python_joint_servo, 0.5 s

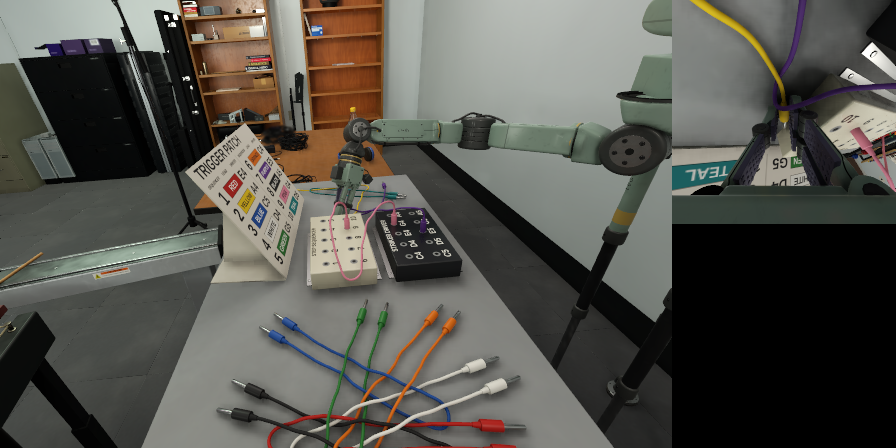R joints 39 86 -81 65 -74 75 161, 905 38 23, 16 50 -85, -69 67 27, 13. Torso joints 599. Base. Camera 712 815 447, 22 -84 -49, -97 -22 -6
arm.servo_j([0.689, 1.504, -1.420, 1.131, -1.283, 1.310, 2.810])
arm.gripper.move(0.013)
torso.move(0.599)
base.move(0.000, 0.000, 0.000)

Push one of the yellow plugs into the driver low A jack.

arm.servo_j([0.685, 1.537, -1.404, 1.128, -1.266, 1.339, 2.806])
arm.gripper.move(0.000)
